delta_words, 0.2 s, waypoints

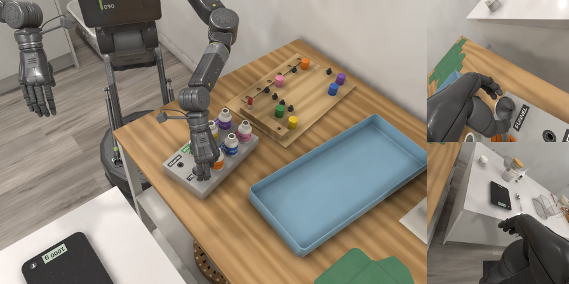R -447 765 799, 0 100 0, 22 0 -98, 96, tips 15 -12 123, 21 106 124, 4 106 125, -13 107 122, -28 104 102. L -37 980 711, -1 100 2, -30 -2 95, 48, tips 15 -14 125, 24 -77 126, 7 -76 126, -10 -42 58, -22 -41 52. Base. Camera 1081, 0 77 64, 100 0 0

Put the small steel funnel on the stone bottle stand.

R right 0 tipaway 0 L right 9 up 37 away 20 tipaway 0 close 7t500498500i500505500m500505500r500502508l500502508 B500500500
